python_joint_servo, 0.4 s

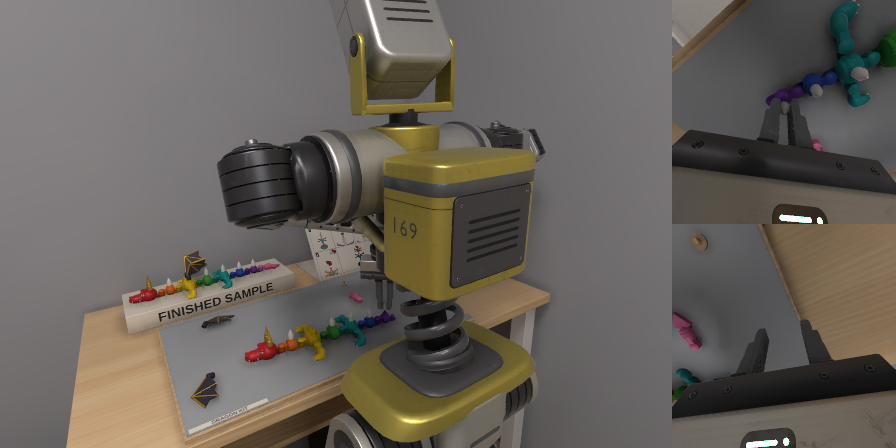R joints 87 68 -114 109 -101 65 -124, 378 -324 84, 0 0 -100, -20 -98 0, 43. L joints 72 -15 -107 82 -106 76 -123, 281 -148 61, 0 0 -100, 70 71 0, 12. Torso joints 431. Base. Camera -405 377 516, 83 -48 -27, -51 -86 -4
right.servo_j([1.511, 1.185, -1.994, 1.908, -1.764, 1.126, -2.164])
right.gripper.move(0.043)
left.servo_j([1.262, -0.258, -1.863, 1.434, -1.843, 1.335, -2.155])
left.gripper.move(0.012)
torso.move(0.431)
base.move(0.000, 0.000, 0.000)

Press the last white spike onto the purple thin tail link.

left.servo_j([1.239, -0.264, -1.885, 1.408, -1.858, 1.312, -2.164])
left.gripper.move(0.000)
